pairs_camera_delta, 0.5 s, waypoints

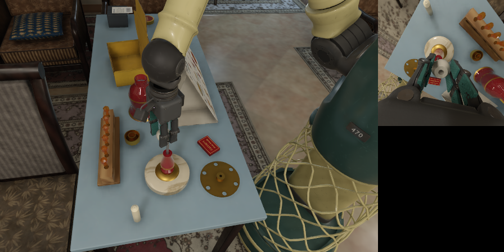R -69 19 668, -8 65 75, -55 -66 51, 36. Base. Camera 747, 7 -65 -76

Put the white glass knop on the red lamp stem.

position x=+9 y=+5 z=+5 grip=-36 | base forward=+0 left=+0 turn_left=+0.0
